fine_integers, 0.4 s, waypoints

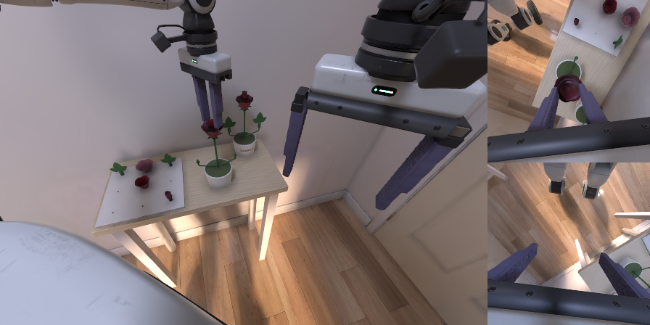R 372 0 300, 0 0 -100, 0 100 0, 128. L 508 322 252, 0 0 -100, 26 96 0, 42. Base. Camera 143 37 521, 64 33 -69, 45 -89 0
37230,-1,30042,8,31413,14,12800,50757,32174,25178,4183,31111,-1,4160,0,0,0

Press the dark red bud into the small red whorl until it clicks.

37229,1,30041,6,31413,14,12800,49847,33529,26973,4314,31099,-9,4160,-1,-2,0
